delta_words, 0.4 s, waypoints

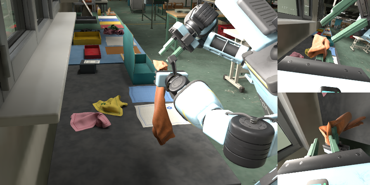R 107 294 1035, -68 70 -19, 68 71 19, 34. L 96 353 1045, -26 0 97, 96 6 26, 5. Base. Camera 710, 1 40 92, 100 -2 0

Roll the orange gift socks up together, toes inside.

R right 19 up 22 away 11 tipaway 0 open 6 L down 1 close 5 B500500500
